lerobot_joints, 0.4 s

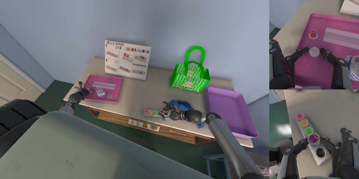R joints 19 30 -38 82 -58 -7 105, 486 -48 41, 12 74 -66, 99 -16 -1, 19, tips 0 -19 144, 23 80 145, 0 17 146, -23 78 145. L joints -19 19 29 88 -15 -26 114, 454 609 29, 68 36 -64, 42 -90 -6, 30, tips 0 26 144, 23 -99 132, 0 -22 146, -23 -99 132. Torso joints 834. Base. Head 22 55. Camera 120 28 790, 53 21 -82, 38 -93 0
{"right_j1.pos": 19.4, "right_j2.pos": 30.2, "right_j3.pos": -37.6, "right_j4.pos": 81.6, "right_j5.pos": -57.6, "right_j6.pos": -6.8, "right_j7.pos": 105.1, "right_grip.pos": 15, "right_thumb_x.pos": 0.0, "right_thumb_y.pos": -19.5, "right_thumb_z.pos": 144.4, "right_index_x.pos": 23.0, "right_index_y.pos": 79.6, "right_index_z.pos": 144.9, "right_middle_x.pos": 0.0, "right_middle_y.pos": 16.8, "right_middle_z.pos": 146.3, "right_ring_x.pos": -23.0, "right_ring_y.pos": 77.8, "right_ring_z.pos": 145.2, "left_j1.pos": -19.3, "left_j2.pos": 19.0, "left_j3.pos": 29.1, "left_j4.pos": 88.1, "left_j5.pos": -14.5, "left_j6.pos": -26.5, "left_j7.pos": 114.4, "left_grip.pos": 24, "left_thumb_x.pos": 0.0, "left_thumb_y.pos": 25.5, "left_thumb_z.pos": 144.4, "left_index_x.pos": 23.0, "left_index_y.pos": -99.3, "left_index_z.pos": 132.1, "left_middle_x.pos": 0.0, "left_middle_y.pos": -22.4, "left_middle_z.pos": 145.9, "left_ring_x.pos": -23.0, "left_ring_y.pos": -98.9, "left_ring_z.pos": 132.5, "t1.pos": 834.3, "forward.pos": 0.0, "left.pos": 0.0, "turn_left.pos": 0.0, "pan.pos": 22.1, "tilt.pos": 55.1}

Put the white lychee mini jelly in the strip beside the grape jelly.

{"right_j1.pos": 19.4, "right_j2.pos": 29.9, "right_j3.pos": -37.8, "right_j4.pos": 80.9, "right_j5.pos": -57.2, "right_j6.pos": -6.8, "right_j7.pos": 104.5, "right_grip.pos": 3, "right_thumb_x.pos": 0.0, "right_thumb_y.pos": -12.6, "right_thumb_z.pos": 142.4, "right_index_x.pos": 23.0, "right_index_y.pos": 78.8, "right_index_z.pos": 145.0, "right_middle_x.pos": 0.0, "right_middle_y.pos": 5.8, "right_middle_z.pos": 142.3, "right_ring_x.pos": -23.0, "right_ring_y.pos": 77.7, "right_ring_z.pos": 145.3, "left_j1.pos": -19.1, "left_j2.pos": 19.0, "left_j3.pos": 28.9, "left_j4.pos": 87.6, "left_j5.pos": -14.3, "left_j6.pos": -26.2, "left_j7.pos": 114.2, "left_grip.pos": 24, "left_thumb_x.pos": 0.0, "left_thumb_y.pos": 25.0, "left_thumb_z.pos": 145.3, "left_index_x.pos": 23.0, "left_index_y.pos": -101.7, "left_index_z.pos": 129.8, "left_middle_x.pos": 0.0, "left_middle_y.pos": -22.8, "left_middle_z.pos": 146.8, "left_ring_x.pos": -23.0, "left_ring_y.pos": -101.7, "left_ring_z.pos": 130.6, "t1.pos": 834.3, "forward.pos": 0.0, "left.pos": 0.0, "turn_left.pos": 0.0, "pan.pos": 22.0, "tilt.pos": 55.1}
